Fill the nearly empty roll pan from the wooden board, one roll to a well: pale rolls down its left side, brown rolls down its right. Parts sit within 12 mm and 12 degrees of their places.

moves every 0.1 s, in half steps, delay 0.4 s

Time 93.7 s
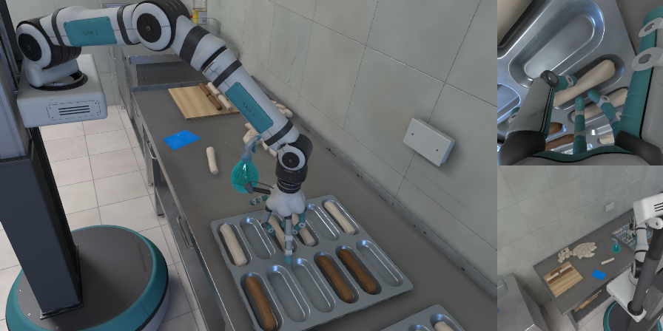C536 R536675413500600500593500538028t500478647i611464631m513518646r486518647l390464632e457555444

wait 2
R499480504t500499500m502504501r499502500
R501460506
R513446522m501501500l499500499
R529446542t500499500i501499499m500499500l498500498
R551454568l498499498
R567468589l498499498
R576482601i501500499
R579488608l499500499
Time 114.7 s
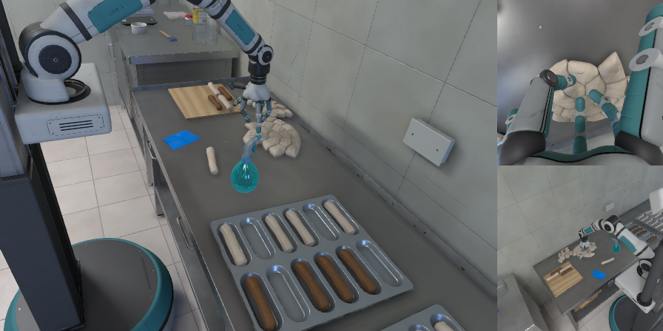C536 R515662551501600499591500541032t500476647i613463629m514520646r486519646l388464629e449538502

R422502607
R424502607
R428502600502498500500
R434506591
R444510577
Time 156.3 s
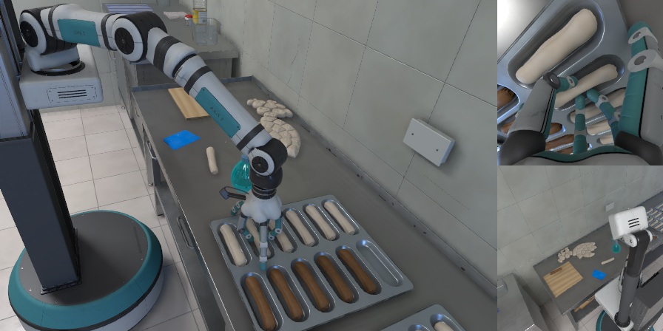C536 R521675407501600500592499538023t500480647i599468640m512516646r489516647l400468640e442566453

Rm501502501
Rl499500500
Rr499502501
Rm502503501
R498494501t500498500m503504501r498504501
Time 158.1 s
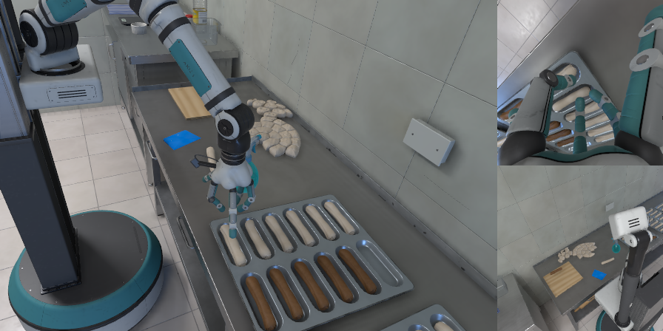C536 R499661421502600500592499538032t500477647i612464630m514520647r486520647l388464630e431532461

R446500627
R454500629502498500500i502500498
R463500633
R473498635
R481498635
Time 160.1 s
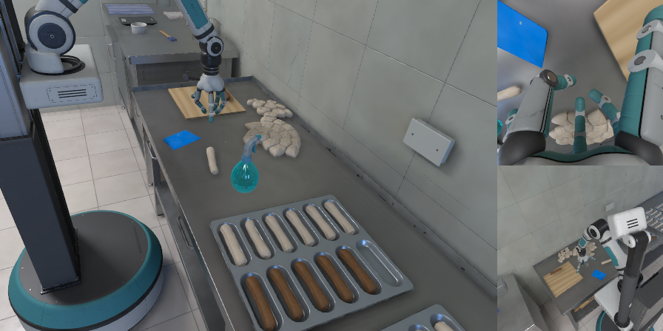C536 R477662565501600498591500541032t500476647i612464630m514520647r486520647l388463629e422520534

R519500632
R518502628
R518504620502498499500
R515508605
R513510588
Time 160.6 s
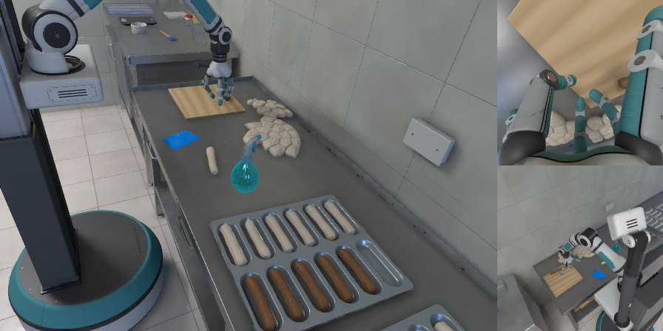C536 R482662601500600498591500542032t500476647i612464630m514520647r486520647l388463629e424536551

R510516560
R504524532
R501522511
hold
hold
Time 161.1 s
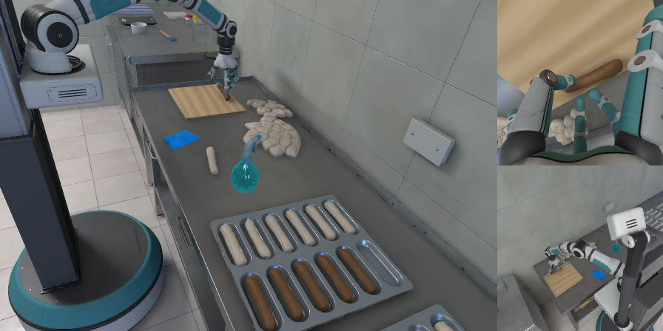C536 R486665628500600499591500542032t500476647i612464630m514520647r486520647l388463629e425555561

hold
hold
R501498496
R501498494
hold
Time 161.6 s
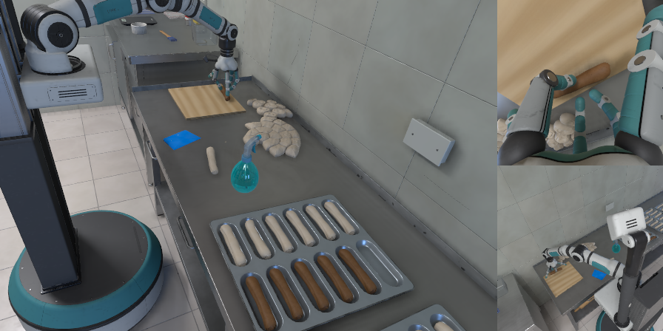C536 R487669633501600499591500542032t500476647i612464630m514520647r486520647l388463629e425563564

R499498496
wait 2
R499496496500508500500
R497496495500514500500
R498498493500518500500
R497498495500516500500
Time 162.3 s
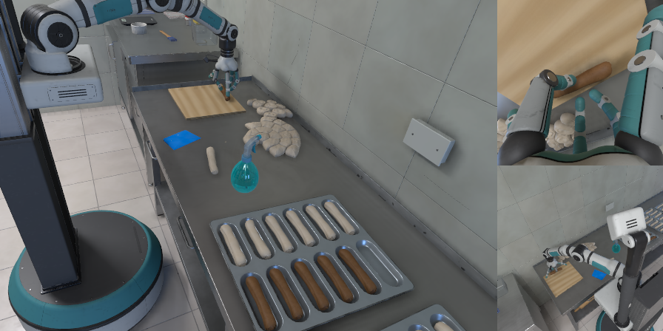C536 R487669632501600499591499542032t500476647i612464630m514520647r486520647l388463629e425563563

R499496496500510500500
R499498498
R499508498
R499520498
R499522498
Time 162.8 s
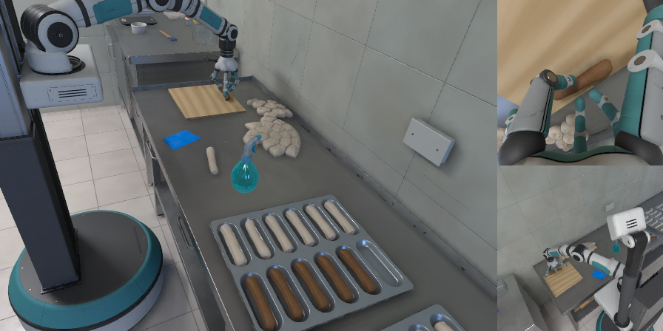C536 R487669632501600499595500532032t500476647i612464630m514520647r486520647l388463629e425562563

R499520496
hold
R499502498
hold
R499498498
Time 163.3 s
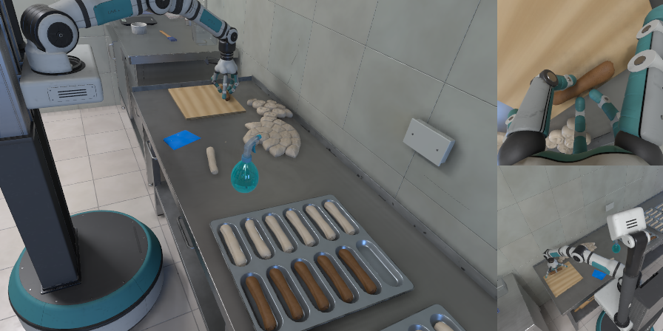C536 R487673632501600499595500530032t500476647i612464630m514520647r486520647l388463629e426566564

Rt500502500i501499499m499498500r501498500
Rt500505500m497496500r503496500
Rm497495500r503495500
Rt500505500i501500499m496495500r504495500
Rt500502499m498498499r501498499
Rt500505497i498501502m497496497r502497497l503501503
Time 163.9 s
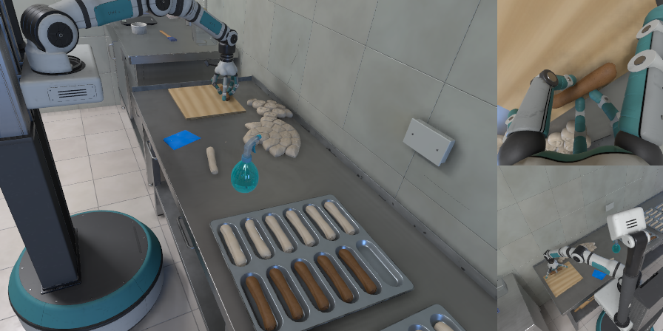C536 R487674632501600499595500530032t500477647i612464630m514519647r486520647l388463629e426566564

Ri497501503r502497497l504501504
Rt500507498i496501504m497495498r503496498l505502505
Rt500506498i496501503l506502505
Ri497501503l506502505
Ri497501502l505502504
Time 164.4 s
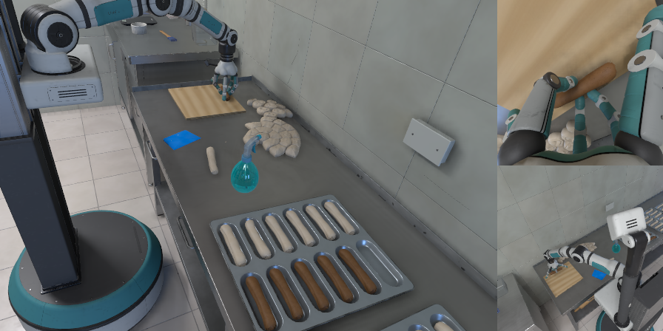C536 R487674632501600499595500530025t500480647i611464631m512517647r488516647l388463629e426566564

R499494498i496501503l505502504
R499478496
R502460492i496501502
R511450472
R523450448i498501501
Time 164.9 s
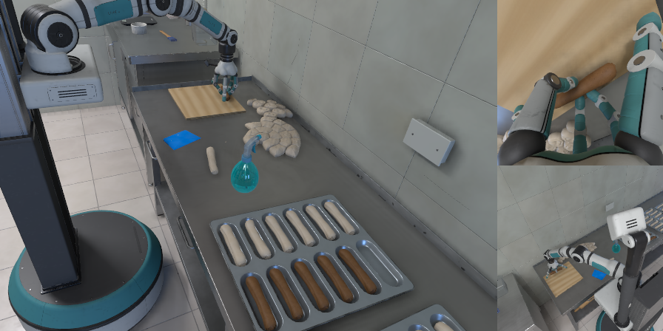C536 R487674632501600499595500530022t500481647i605466636m511516647r488516647l396466637e426566564

R538460419t500506497i498501501
R549472395500498500500
R554482379
R555486376500498500500
R557490376500498500500
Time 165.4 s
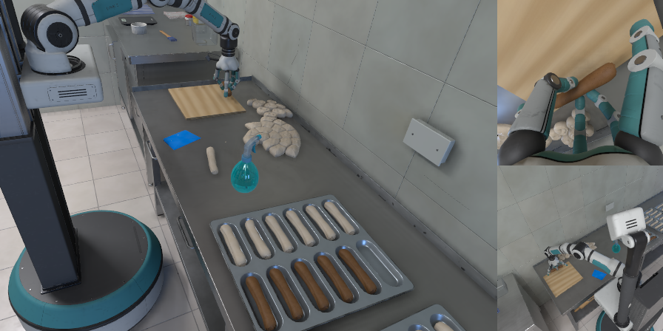C536 R490665626501600499595499530022t500481647i600467638m511515647r489515647l399467639e426556560

R557492376500496500500
R558494374
R558496374498498500500
R557496376498498500500
R557496376500498500500
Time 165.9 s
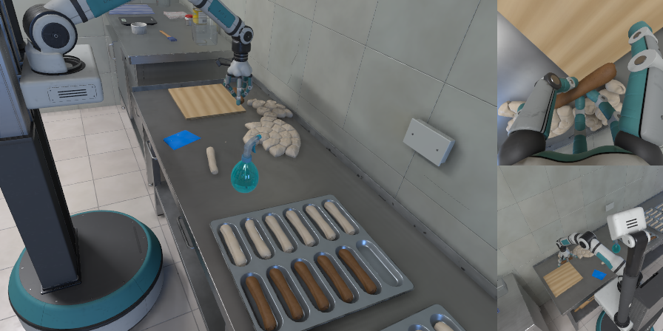C536 R506661593501600500595499533022t500481647i599468639m511515647r489515647l399467639e435543542

R558496374500498500500
R558498374
R558498374498498500500
R557496376498496500500m498496498r501496499
R555496384
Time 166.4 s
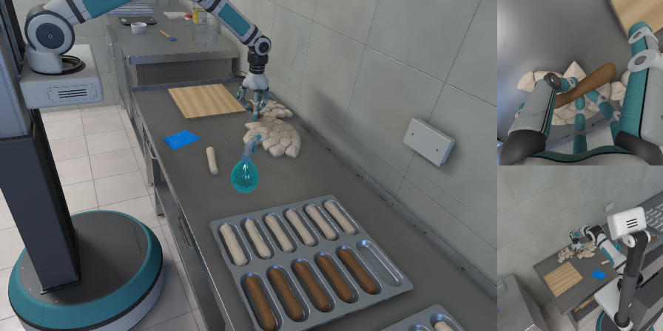C536 R522660560500600500594500535022t500481647i599468639m511515647r489515647l399467639e442542526

R549498395500498500500
R541496409
R533496426
R524498446
R517498463499498498500
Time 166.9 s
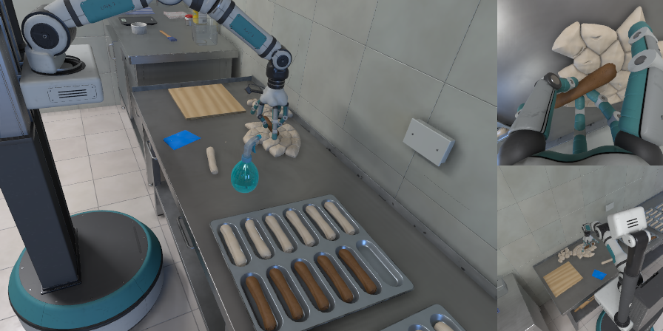C536 R536660530500600499593500537022t500481647i599468639m511515647r488515647l399467639e448547514

R507498479
hold
hold
hold
hold
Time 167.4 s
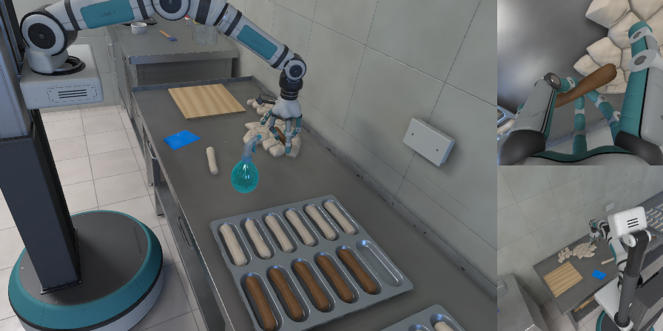C536 R544660512501600499592500538022t500481647i599468639m511515647r488515647l399467639e452554505

hold
R497496503
hold
R498498501
hold
hold
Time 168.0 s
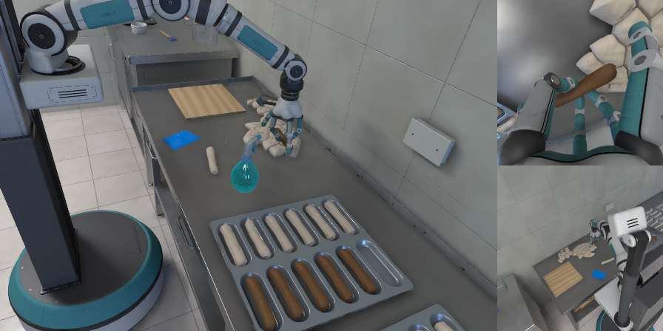C536 R544660512501600499592500538022t500481647i599468639m511515647r488515647l399467639e452554505

hold
B500496500
B500488500
B500479500
R499498496502500500500 B500471500
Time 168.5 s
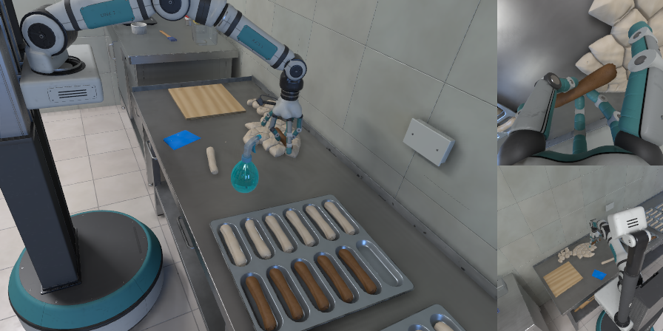C536 R544660512501600499592500538022t500481647i599468639m511515647r488515647l399467639e452554505

R499498496 B500464500
B500457500
B500450499
B500445499
B500440500
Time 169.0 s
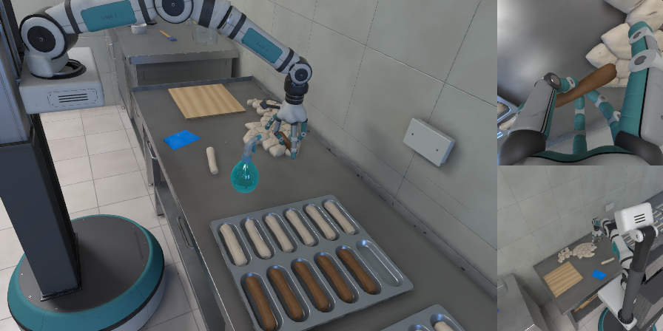C536 R548660503501600499592500538022t500481647i599468639m511515647r488515647l399467639e455554498

B500435500
B500432499
B500430499
B500428500
B500427500
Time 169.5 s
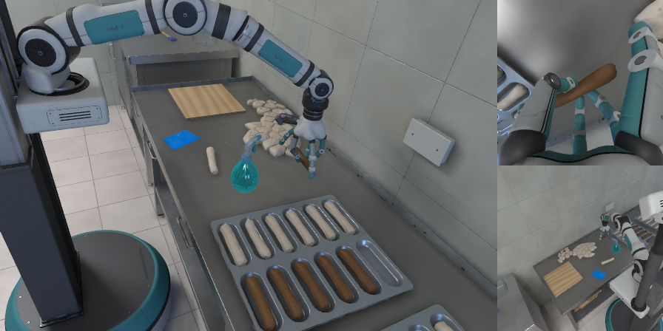C536 R560660477501600499592500538022t500481647i599468639m511515647r488515647l399467639e466554473

Rm499496498r503497498 B500428499
B500431499
B500433500
B500436500
B500441499
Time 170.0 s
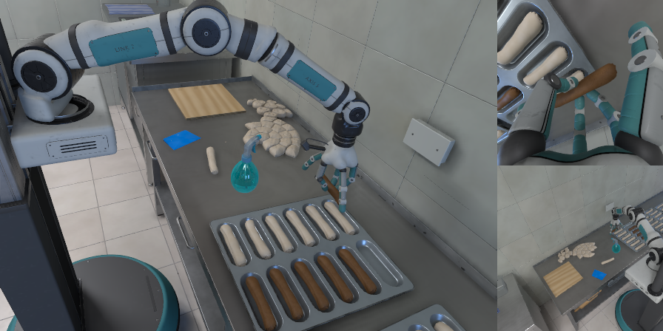C536 R576660442501600500593500538022t500481647i599468639m511515647r488515647l399467639e482553438

B500446499
B500452500
B500459500
Rm498497499r501497499 B499467500
B499474500
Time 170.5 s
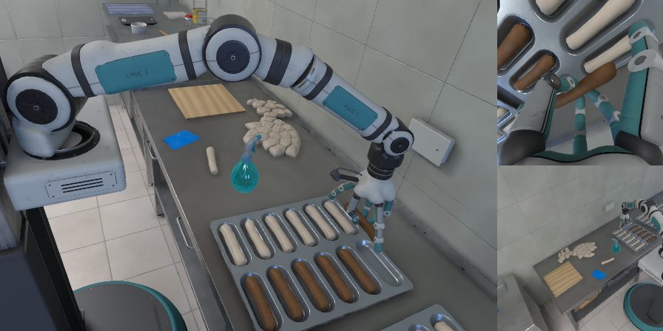C536 R590660410501600500593500538021t500481647i599468639m512515647r489515647l399467639e496554406

B500482500
B501490500
hold
hold
hold
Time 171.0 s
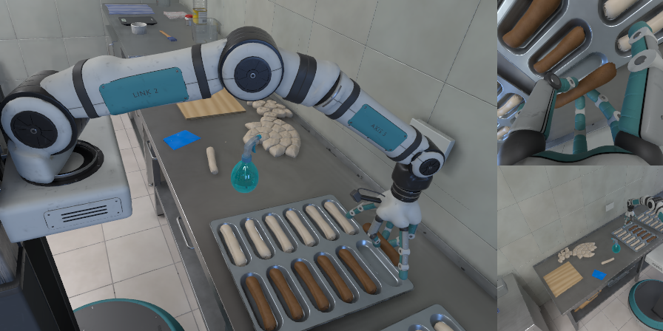C536 R598660392501600500593499538022t500481647i599468639m512515647r489515647l399467639e505553386

hold
hold
hold
hold
R500514500
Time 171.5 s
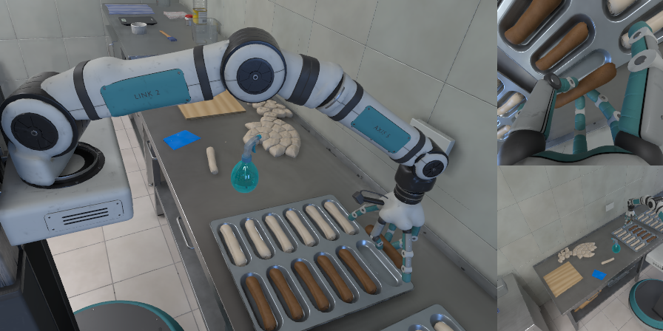C536 R598660392501600500593500538022t500481647i599468639m512515647r489516647l399467639e505553385

R500532500
R502542500
R502540499
R500538500
R498534500
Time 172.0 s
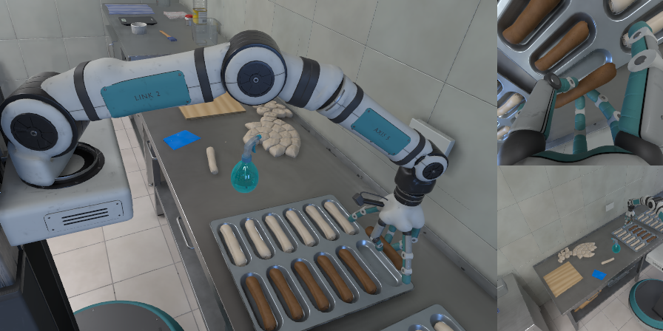C536 R598662391501600500593500538022t500481647i599468639m512515647r489516647l399467639e506554385

R498528500
R498520500
R498510500m498497498r501496498
hold
hold
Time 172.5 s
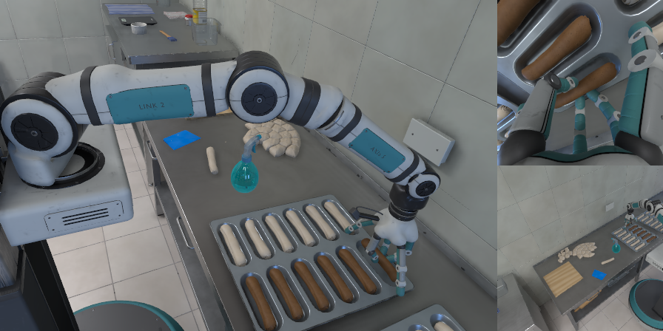C536 R599673392500600500593500538022t500481647i599468639m512515647r489516647l399467639e508563385

hold
Rt500503498m499499499r501498499
Rt500499500m500500501r501500500
Rm501500500r500501500
Rm501501500r499501500
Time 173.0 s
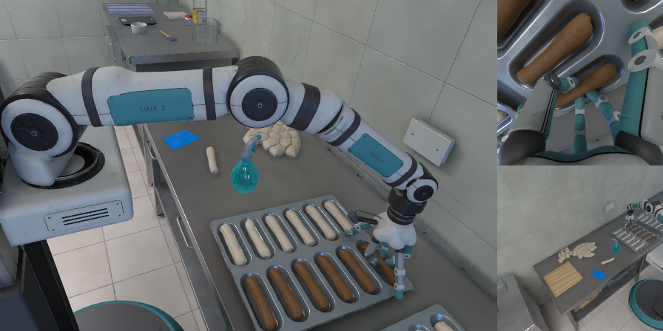C536 R599675392501600500593500538022t500481647i599468639m511515647r488515647l399467639e508565385

Rt500499500
Rm501502500r498502500
Rt500497500m502502500r498502500
Rt500498500i503499499l498499498
Ri506498496l495498496
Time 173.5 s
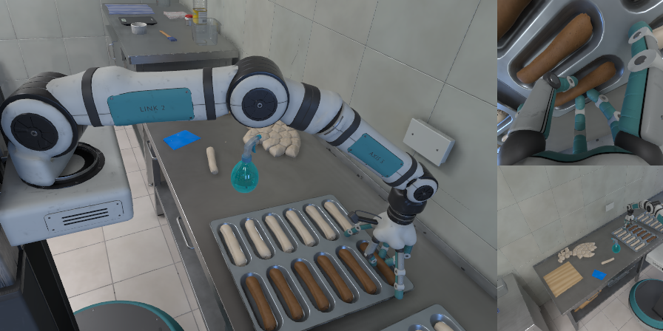C536 R599675392501600500593500538024t500480647i599468639m512516647r488516647l399467639e508565385

hold
Rm501502500
hold
hold
Rr500501500
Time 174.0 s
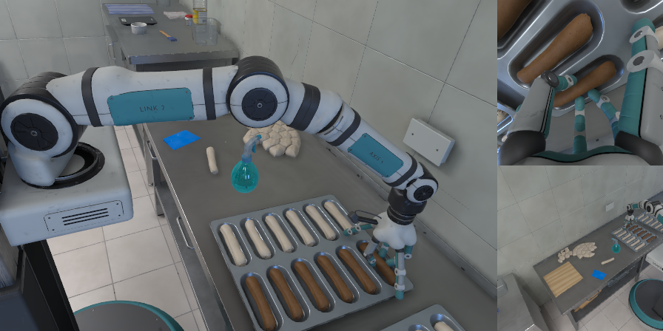C536 R599675391501600500593500538028t500477647i603466637m513517647r486518647l396466636e508565385

R498490500t500497500i502500499m502505501r498503500l498500499
R498474500t500493500i505499497m505508501r496506500l496499496
R496452499t500490500i506498495m506509500r495508500l495498496
R494434499t500489500i505498496m506508500r494509500l496499496
R480424497t500491500m505507500r494509500l496499496
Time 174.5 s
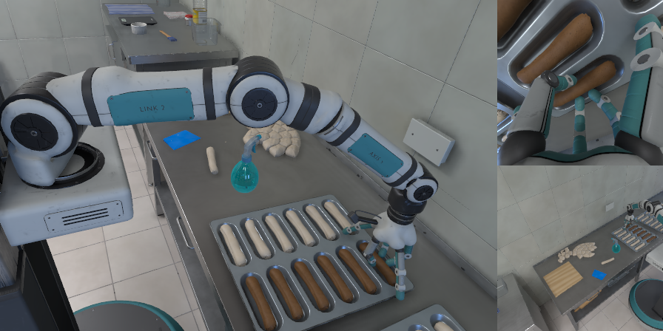C536 R599675391501600500593500538029t500477647i605466635m514518646r486518647l394466635e508565385

R458420496i504499496r496506500l496499496
R437422495i503499497
R424432492
R422446491i503499497
R432456493
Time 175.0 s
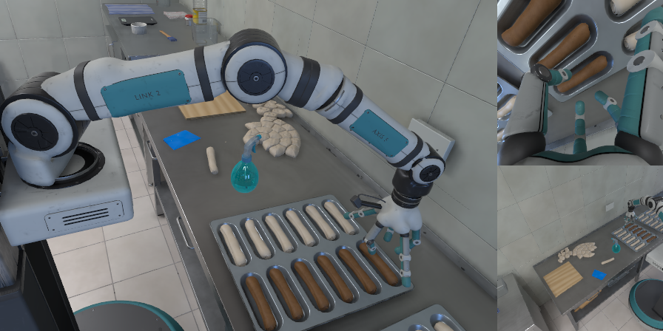C536 R595658391501600500593499538057t500463647i611464631m522530647r479529647l391465633e504548385

R446466495
R460476496i502499498
R474486496
R488492497
Ri500500499
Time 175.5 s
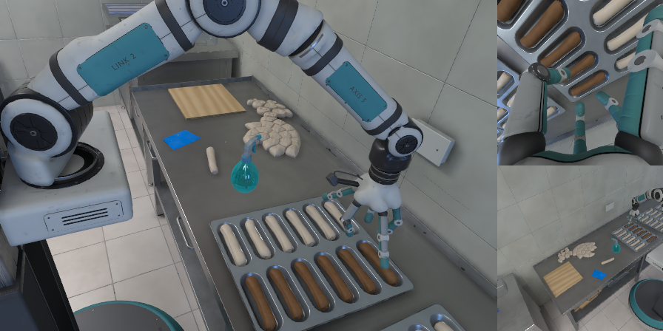C536 R578645390501600500593499538060t500462647i612464630m522531647r478531647l391465633e493528384

R500498500i499500500
hold
Ri501500500
hold
hold
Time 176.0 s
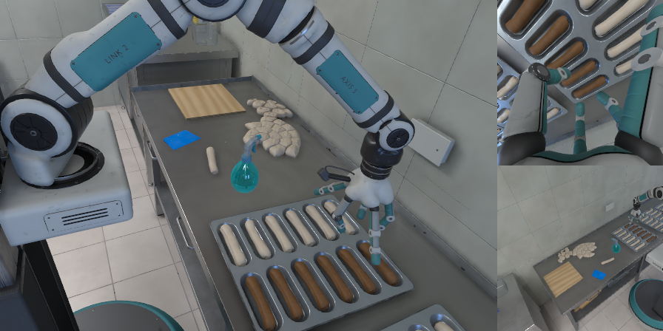C536 R574643389501600500593499538060t500462647i612463629m522531647r478531647l391465633e489523383

hold
hold
hold
hold
hold
hold
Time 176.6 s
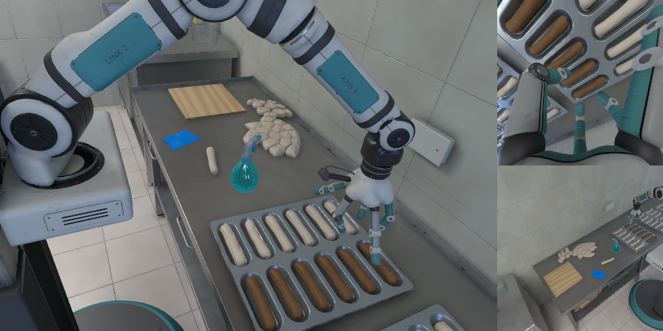C536 R574643389501600500593500538060t500462647i613463629m522531647r478531647l391465633e489523383

hold
hold
hold
hold
hold
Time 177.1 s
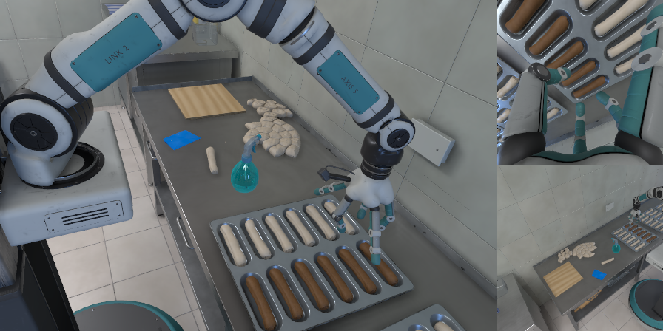C536 R574643389501600500593500538060t500462647i613463629m522531647r478531647l391465633e489523383

done
